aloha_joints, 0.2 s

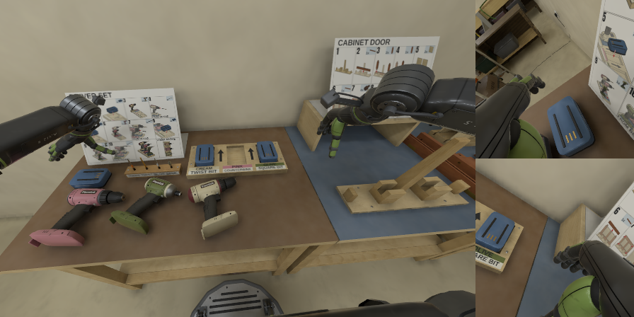R joints 136 69 -124 121 -104 72 -117, 455 -308 229, -1 1 -100, 98 -17 -1, 92, tips 15 -7 125, 21 100 126, 4 101 126, -13 101 121, -27 98 105. L joints 94 51 -99 70 -123 95 -72, 570 485 129, 6 3 -100, -3 -100 -3, 96, tips 15 37 106, 21 -130 107, 4 -130 108, -12 -131 104, -30 -123 86. Torso joints 371. Base. Camera 103 -7 542, 70 -6 -71, -9 -100 0
[1.644, 0.885, -1.726, 1.225, -2.153, 1.651, -1.251, 1.00, 0.015, 0.037, 0.106, 0.021, -0.130, 0.107, 0.004, -0.130, 0.108, -0.012, -0.131, 0.104, -0.030, -0.123, 0.086, 2.381, 1.205, -2.166, 2.114, -1.809, 1.250, -2.049, 0.96, 0.015, -0.007, 0.125, 0.021, 0.100, 0.126, 0.004, 0.101, 0.126, -0.013, 0.101, 0.121, -0.027, 0.098, 0.105, 0.371, 0.000, 0.000, 0.000]

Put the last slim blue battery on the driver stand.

[1.593, 0.911, -1.744, 1.151, -2.169, 1.566, -1.309, 1.00, 0.015, 0.036, 0.107, 0.021, -0.130, 0.107, 0.004, -0.130, 0.109, -0.012, -0.131, 0.104, -0.031, -0.125, 0.083, 2.380, 1.204, -2.166, 2.113, -1.809, 1.250, -2.049, 0.96, 0.015, -0.007, 0.125, 0.021, 0.100, 0.126, 0.004, 0.101, 0.126, -0.013, 0.102, 0.121, -0.028, 0.100, 0.105, 0.371, 0.000, 0.000, 0.000]
